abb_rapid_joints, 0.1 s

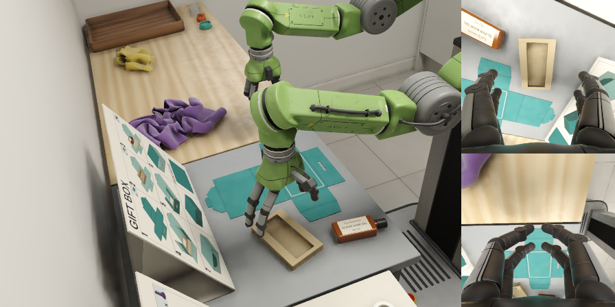R joints 3 -29 84 52 130 134 -54, 461 -221 109, 0 0 -100, -100 -1 0, 10, tips 18 -13 146, 18 13 147, -18 13 147, -18 -13 147. L joints -5 14 37 59 125 142 -33, 574 155 104, 0 0 -100, 95 30 0, 126, tips 18 74 147, 18 -74 147, -18 -74 147, -18 74 147. Torso joints 742. Base. Camera 797 732 769, -17 -76 -63, -94 31 -12
T_ROB_R: MoveAbsJ [3.4,-29.0,83.5,51.6,130.1,134.3,-53.7], vmax, fine, tool0;
T_ROB_R: g_MoveTo 10.5;
T_ROB_R: Set_thumb [18.4,-13.2,146.5];
T_ROB_R: Set_index [18.4,13.3,146.9];
T_ROB_R: Set_middle [-18.4,12.8,146.8];
T_ROB_R: Set_ring [-18.4,-13.3,146.9];
T_ROB_L: MoveAbsJ [-5.0,14.1,36.8,59.1,124.7,141.7,-32.9], vmax, fine, tool0;
T_ROB_L: g_MoveTo 126.1;
T_ROB_L: Set_thumb [18.4,74.0,146.6];
T_ROB_L: Set_index [18.4,-74.1,146.5];
T_ROB_L: Set_middle [-18.4,-74.1,146.5];
T_ROB_L: Set_ring [-18.4,74.1,146.5];
Set_torso [741.5];
Set_base [0.0,0.0,0.0];

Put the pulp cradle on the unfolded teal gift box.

T_ROB_R: MoveAbsJ [3.3,-29.0,84.0,51.4,129.6,135.0,-54.1], vmax, fine, tool0;
T_ROB_R: g_MoveTo 10.8;
T_ROB_R: Set_thumb [18.4,-13.1,146.5];
T_ROB_R: Set_index [18.4,13.6,147.1];
T_ROB_R: Set_middle [-18.4,12.6,147.1];
T_ROB_R: Set_ring [-18.4,-13.6,147.1];
T_ROB_L: MoveAbsJ [-4.9,13.8,37.6,59.0,124.2,142.5,-33.5], vmax, fine, tool0;
Set_torso [716.1];
Set_base [0.2,-0.1,0.0];
